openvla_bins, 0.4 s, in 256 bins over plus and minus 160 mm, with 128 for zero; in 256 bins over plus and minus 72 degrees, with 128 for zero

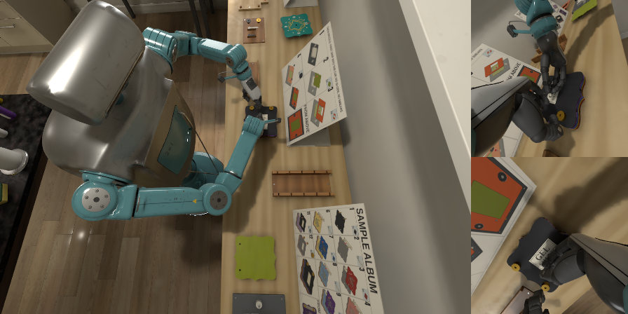R 110 -178 940, 16 -74 65, 0 66 75, 1, tips 15 37 124, 21 57 125, 4 49 122. L 75 -239 948, 6 32 95, -70 -66 27, 16, tips 18 -25 107, 17 -68 107, 6 -44 74. Base. Camera 1718, -6 -32 -95

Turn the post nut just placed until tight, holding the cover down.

128 128 128 128 128 128 34 128 128 128 128 128 128 128 133 129 128 128 128 128 128 128 57 128 134 134 127 121 136 128 126 138 128 128 128
